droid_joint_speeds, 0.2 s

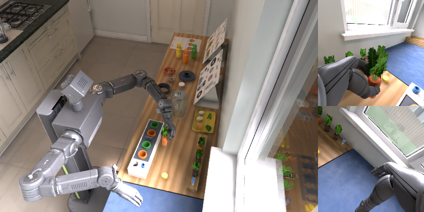R joints -1 112 9 118 -88 55 -143, 468 -362 1112, 0 0 -100, 100 0 0, 81, tips 13 -10 103, 18 89 104, 3 90 105, -11 90 102, -24 88 86. L joints 84 53 -86 101 111 -38 28, 534 84 1035, -27 -65 -71, -92 39 0, 28, tips 13 -19 104, 20 -60 105, 6 -59 105, -8 -35 47, -18 -35 43. Torso joints 718. Base. Camera 738 -881 2306, -17 68 -71, 97 24 0

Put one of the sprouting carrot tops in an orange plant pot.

[0.00, 0.01, 0.01, -0.01, 0.02, 0.01, -0.01, 0.00, 0.000, 0.000, 0.000, 0.000, 0.000, 0.000, 0.000, 0.000, 0.000, 0.000, 0.000, 0.000, 0.000, 0.000, 0.000, -0.06, -0.16, 0.04, 0.09, 0.35, -0.26, -0.56, 0.84, 0.000, 0.000, 0.000, 0.000, 0.000, 0.000, 0.000, 0.000, 0.000, 0.000, 0.000, 0.000, 0.000, 0.000, 0.000, -0.006, 0.000, 0.000, 0.00]
